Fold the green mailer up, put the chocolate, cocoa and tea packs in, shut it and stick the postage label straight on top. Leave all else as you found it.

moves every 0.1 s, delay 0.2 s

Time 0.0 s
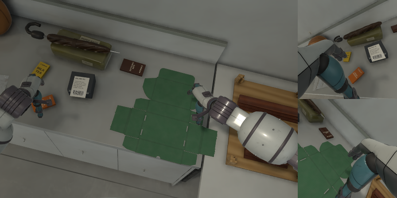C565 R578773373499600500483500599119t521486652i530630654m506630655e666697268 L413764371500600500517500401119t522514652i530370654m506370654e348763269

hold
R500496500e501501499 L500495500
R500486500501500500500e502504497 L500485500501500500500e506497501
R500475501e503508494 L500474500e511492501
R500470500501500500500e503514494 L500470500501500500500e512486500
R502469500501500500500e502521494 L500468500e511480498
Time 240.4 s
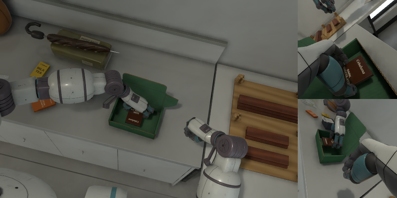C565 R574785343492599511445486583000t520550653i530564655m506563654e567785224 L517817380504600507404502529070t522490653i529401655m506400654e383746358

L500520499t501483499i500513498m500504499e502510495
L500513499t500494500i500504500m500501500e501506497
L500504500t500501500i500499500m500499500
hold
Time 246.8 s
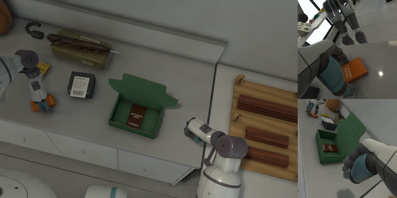C565 R574785343492599511445486583000t520550653i530565655m506564654e567785224 L398828395503600500457501590069t521491653i529400655m506403655e324735341

Lt500495500i500505500m500505500
Li500505500m500505500
Li500506500m500505500
Lt500494500i500506500m500505500
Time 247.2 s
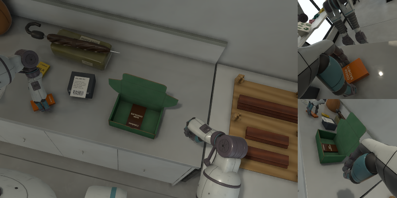C565 R574785343492599511445486583000t520550653i530565655m506564654e567785224 L397828395503600500457501590063t521490653i529405655m506409655e324735341

Li500506500m500505500
Li500507500m500506500
Lt500498500i500507500m500500499
Li500507500
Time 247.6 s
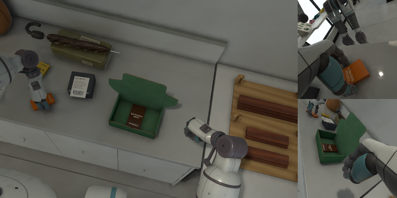C565 R574785343492599511445486583000t520550653i530565655m506564654e567785224 L398828395503600500457501590057t521490653i529412655m506414655e324735341

Li501508500
Lt501493500i500505499m500502500
Lt501484499i500510497m500505499
Lt502476498i500514496m500507499
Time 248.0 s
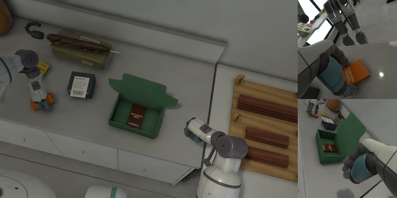C565 R574785343492599511445486583000t520550653i530565655m506564654e567785224 L398828395504600499457502590056t521490653i530415656m506414654e324736341

Lt502474497i500515495m500507498
Lt502473497i500516495m500508498
Rt501501500 Lt502474497
hold
Rt501501499 Li499516496
